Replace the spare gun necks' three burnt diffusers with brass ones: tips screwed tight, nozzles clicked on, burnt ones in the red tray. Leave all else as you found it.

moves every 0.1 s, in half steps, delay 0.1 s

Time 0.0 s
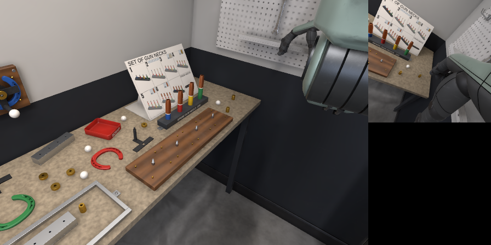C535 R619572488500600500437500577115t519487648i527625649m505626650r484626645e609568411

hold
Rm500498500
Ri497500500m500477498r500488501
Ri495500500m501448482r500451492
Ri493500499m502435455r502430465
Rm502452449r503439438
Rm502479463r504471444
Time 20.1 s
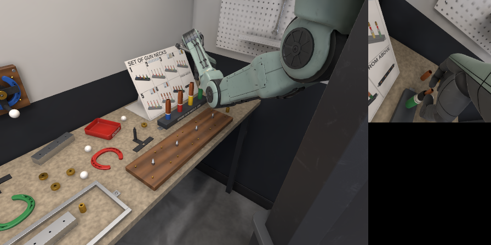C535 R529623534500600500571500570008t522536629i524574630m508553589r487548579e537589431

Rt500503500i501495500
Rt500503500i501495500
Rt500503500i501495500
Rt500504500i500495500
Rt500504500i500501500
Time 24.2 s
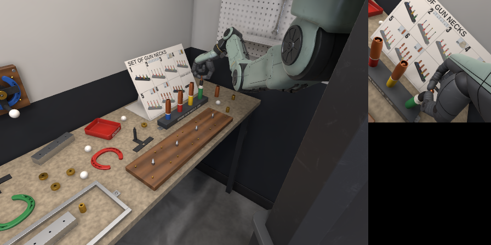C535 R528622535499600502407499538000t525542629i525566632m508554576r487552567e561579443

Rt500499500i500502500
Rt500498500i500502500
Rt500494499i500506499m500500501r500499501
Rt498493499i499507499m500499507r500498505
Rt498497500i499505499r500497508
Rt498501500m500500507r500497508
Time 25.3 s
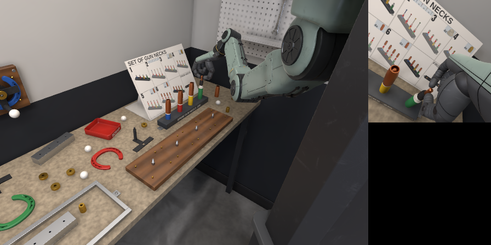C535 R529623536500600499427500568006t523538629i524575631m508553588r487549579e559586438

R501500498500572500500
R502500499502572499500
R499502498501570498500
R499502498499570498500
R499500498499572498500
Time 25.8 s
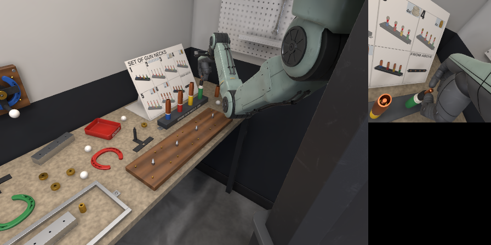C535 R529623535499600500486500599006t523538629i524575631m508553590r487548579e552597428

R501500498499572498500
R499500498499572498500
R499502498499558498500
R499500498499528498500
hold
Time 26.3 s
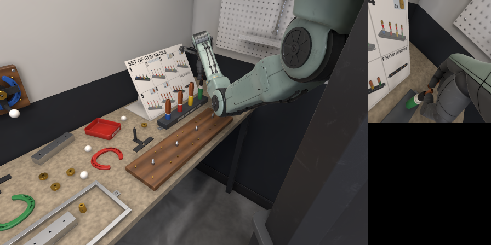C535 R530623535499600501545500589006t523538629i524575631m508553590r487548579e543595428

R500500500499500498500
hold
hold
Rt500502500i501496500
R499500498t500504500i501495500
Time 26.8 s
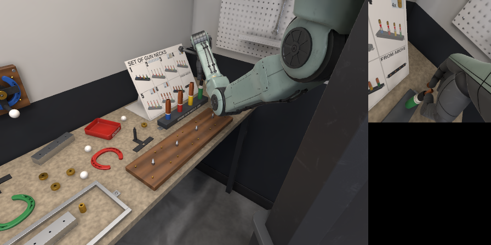C535 R529623535500600500546500589006t523538629i524574631m508553590r487548579e542595428

Rt500504500i501495500
Rt500504500i501495500
R500502500t499498500i500495500
Ri500495500
Rt501508495i501492495m500500498r500500499
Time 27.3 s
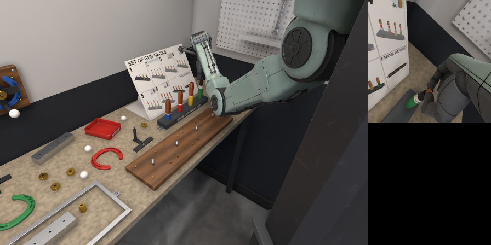C535 R529623535500600500546500589000t522541629i525567631m508553590r487548579e542595428

Rt503520489i504483488m500499496r500500497
Rt505529483i506476481r500500496
Rt504527484m500500496
R498498499500494500500m500500496r500500497
R500498500498484501500t504522487i505479485m500500496r500500497
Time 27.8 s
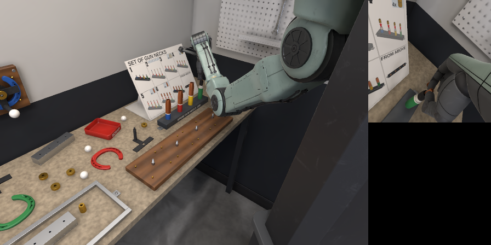C535 R530623535500600501544499590000t522543628i525566631m508552584r487548575e542595427

R500500500498472501500t503518490i504482488m500500496r500500497
R500500500500462500500t502515493i503485491m500500496r500501497
R498500501500452500500t502512494i503487492m500500496r500501497
R498500501498442501500t502515492i503485490m500500496r500501497
R499500502498434501500t503518490i504482488m500501497r500501497
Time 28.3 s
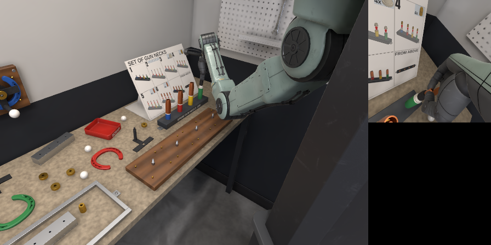C535 R530623535501600500506500600000t522543628i525566631m508552578r487550570e548598426

R498500501499432502500t503521488i505480486
R498500501499432502500t503523486i505478484m500502499r500501498
R498500501500432500500t504526484i506475482r500502499
R498500501500432500500t504527483i506474480
R498500501498432501500
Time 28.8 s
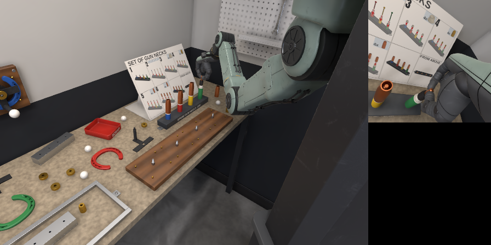C535 R529623536500600501449499586000t522543628i525566631m508554576r487552568e555595430

R498500501498446501500
R499500498500474500500
R499500498
R499500498498500499500
hold
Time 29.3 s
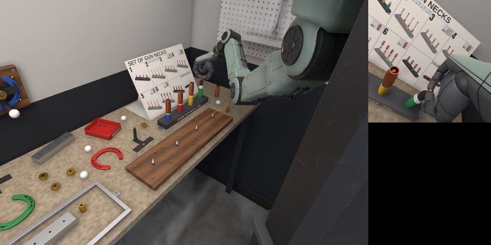C535 R529623536499600501425499566000t522544628i525566631m508554576r487552568e559588436

hold
Rt502516491i503484490
Rt500502499i500498499
Rt500499500i500501500
hold
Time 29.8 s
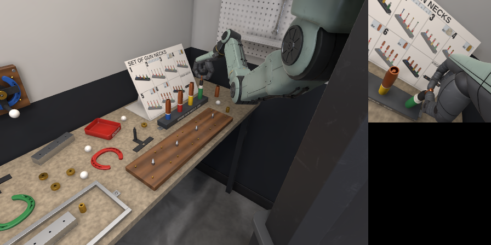C535 R529623536499600500425499566000t521543628i525567631m508554576r487552568e559588437

Rt501499500i500501500
Rt501499500
Rt500495500i499504500
Rt501493500i499508499m500499506r500498505
Rt500495500m500498509r500497508
Rt500499500i499503499m500498509r500497508
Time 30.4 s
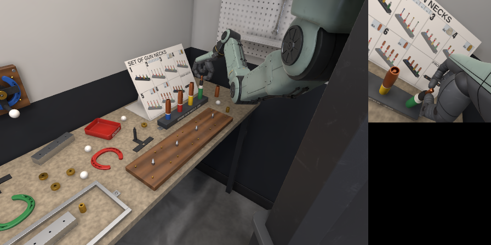C535 R529623535500600500425500566009t522536628i524575630m508553581r487550572e559588437

R496502499500502500500t500502500m500500507r500499506
R483508492500506500500i500499500m500500505r500499504
R474510491500510500500r500500503
R470506496500512500500
R471500508502514499500r500500501
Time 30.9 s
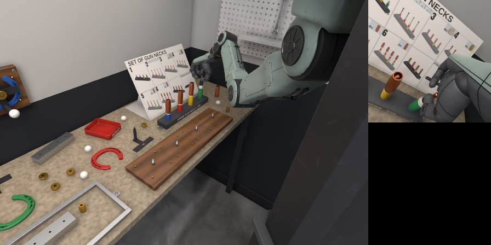C535 R525624534500600500429500570007t522538628i524575630m508552589r487548579e557590435

R473500520500514500500m500500501
R479500527500512500500
R487498533502512499500
R497498532500512500500
R514498527500512500500
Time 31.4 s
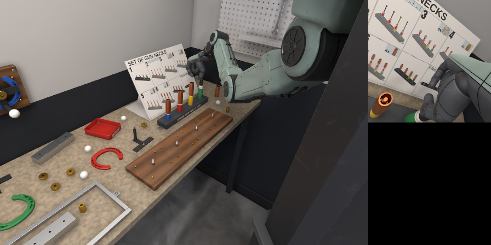C535 R519625541500600499438500578007t523537629i524575630m508552589r487548579e553587437

R526498519502512499500t498502500
R530500504502512499500
R530500495502512499500t493502499
R531502491500510500500t491500500
R530502489499510502500t490499500
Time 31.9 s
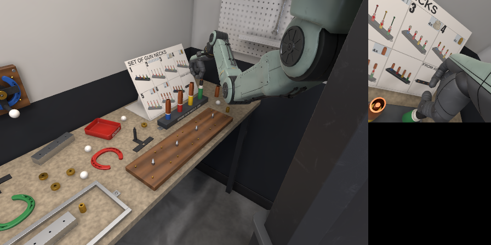C535 R522624542501600501449500586005t528540628i524575630m508552589r487548579e553588436

R525500486499510502500t490499500
R523500485500510500500t489498500
R516500485500510500500t489497500
R507500488498510501500t489496500
R496500493498510501500
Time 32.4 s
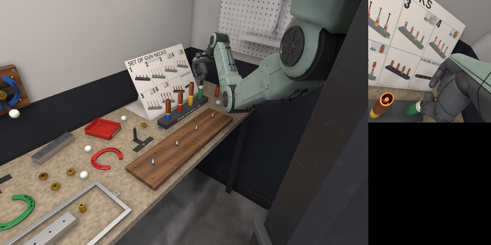C535 R525624537500600500459500591003t522541628i524575630m508552589r487548579e553594431

R487500506500512500500t493495501
R485500521501512502500
R491498532501512502500t498498501
R500500537500512500500t501500500
R511500532500512500500t502501500
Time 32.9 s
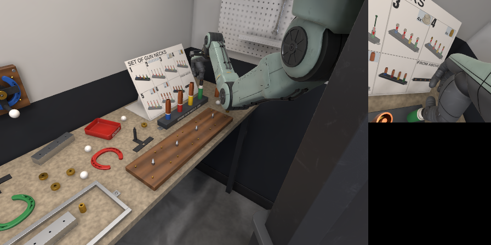C535 R522624542500600500470500595009t516535629i524575630m508552589r487548579e550592432

R527500521500512500500t502502499
R536500510500510500500t500504498
R533500499500510500500t497505498
R528502490500510500500t494505498
R527502484500510500500t493504498
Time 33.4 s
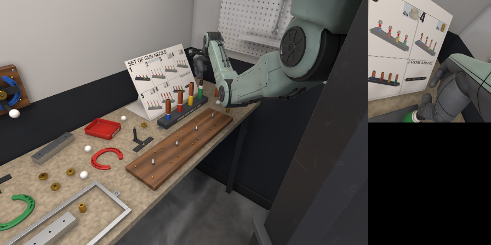C535 R525624543501600500483500599007t526537629i524575630m508552589r487548579e549591433

R524502483501510502500t492503499
R520502482499510502500t491501499
R517502480498510501500t490498500
R511500480500510500500t490497501
R502500487500510500500t489495501
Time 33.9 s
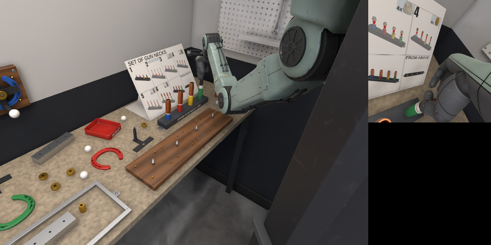C535 R526624540500600500494500600002t525543627i524575630m508552589r487548579e549594430

R491500496498510501500t490494501
R490502507499512502500t492494501
R496500522501512502500t496495501
R505500532500510500500t499497501
R512500534500510500500t501500501
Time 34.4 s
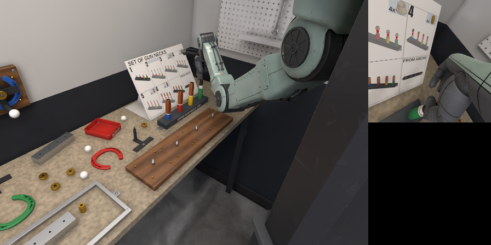C535 R525624543500600500507500600009t516535629i524575630m508552589r487548579e545591432

R522500527500512500500t502501500
R534500511500512500500t502502499
R539500497500512500500t500504498
R530502487500512500500t497505498
R522502481500512500500t495505498
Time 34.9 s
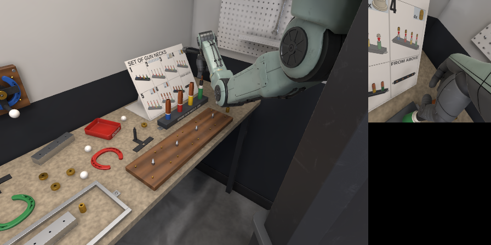C535 R528624545500600500518500598009t526535629i524575630m508552589r487548579e546589434

R519502478501510502500t493505498
R514502477499510502500
R512502478498510501500t491500499
R508502477500510500500t490498499
R503502480500510500500t489496500
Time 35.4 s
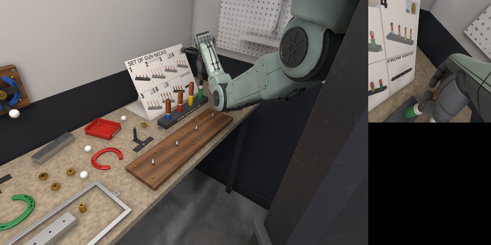C535 R529624540500600500531499595002t526543626i524575630m508552589r487548579e544593430

R494502487498510501500
R489500499499510502500t490494501
R495500512501510502500
R505500524501512502500t496495501
R517500529500512500500t499498500
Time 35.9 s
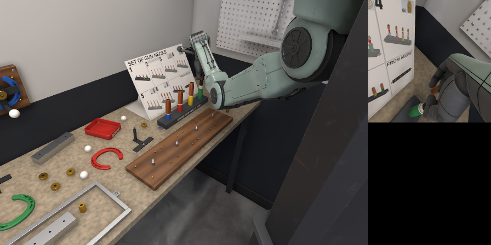C535 R527624542500600500542500591009t516536628i524575630m508552589r487548579e541589433

R525500528500512500500t501500499
R531500514500512500500t502501499
R536500496502512499500t502501500
R536500487502510499500t501502500
hold
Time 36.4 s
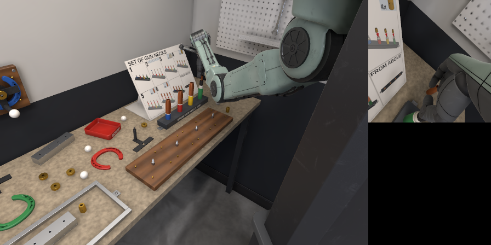C535 R532624545501600501552499585010t525534628i524575630m508552589r487548579e542586435

R522504496t495503499
Rt493503498
R518502499t491504498
R517502495499500502500
R515504487499504502500t489504498
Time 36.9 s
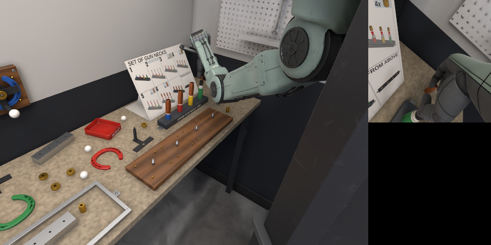C535 R532624544501600500554500584010t527535628i524575630m508552589r487548579e542586435

R511502480501508502500t489505498
R508502477501508502500t488504498
R503502474501508502500t488503499
R502502472499508502500
R501502475498508501500t488499500
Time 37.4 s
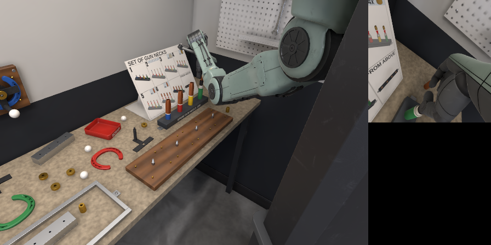C535 R531624541500600500563500578002t524542627i524575630m508552589r487548579e539587434

R498502480500510500500t488497500
R495502489501510502500t488496500
R494502502501510502500t490495500
R501500512501510502500t492494501
R516500518501512502500t496495501
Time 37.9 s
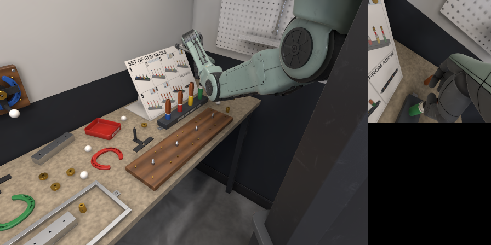C535 R529624541500600500570500571004t516540626i524575630m508552589r487548579e537584435

R528500519500512500500
R536500517500512500500t501500500
R538502501500512500500t502501499
R535500484500512500500t502502499
R528500473500510500500t501502498
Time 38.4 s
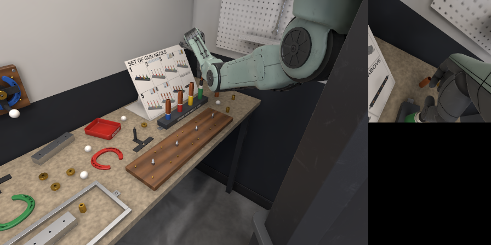C535 R535624543500600500579500561010t522534628i524575630m508552589r487548579e538579439

R515502473500510500500
R505504476501512502500t494503499
R499504475501510502500t492503499
R493504475498510501500t491502499
R487504477498508501500t490500500
